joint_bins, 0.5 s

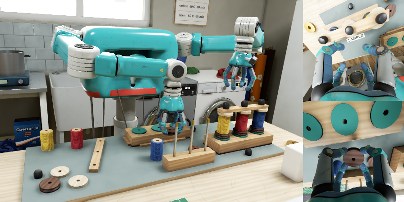R joints 84 16 -76 84 83 -86 48, 413 32 82, 0 0 -100, 81 59 0, 44, tips 0 -28 123, 29 0 123, 0 29 122, -28 0 122. L joints 71 71 -49 111 -82 103 -7, 421 306 231, 0 0 -100, 45 -89 0, 61, tips 0 37 123, 37 0 123, 0 -37 123, -37 0 123. Torso joints 484. Base. Camera 1123 -358 422, -88 39 -28, 39 92 5

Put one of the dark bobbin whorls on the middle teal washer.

131 137 134 175 133 117 166 58 128 128 128 128 128 128 128 128 128 128 128 128 128 128 128 128 128 128 128 124 128 128 128 128 128 128 128 128 128 128 128 128 128 128 128 128
